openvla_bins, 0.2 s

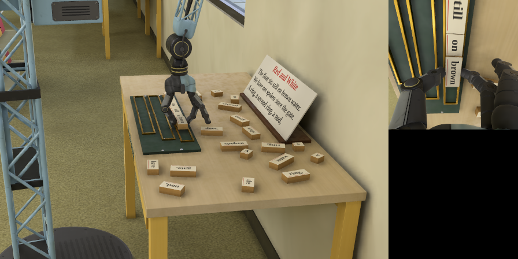R -49 -41 1971, 2 92 39, 98 -9 16, 31, tips 0 -28 176, 30 95 176, 0 26 178, -30 95 176. Base. Camera 754, 2 -93 -38

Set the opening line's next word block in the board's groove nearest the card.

128 132 130 128 128 128 26 128 128 128 128 128 128 128 128 128 128 128 128 128 128 128
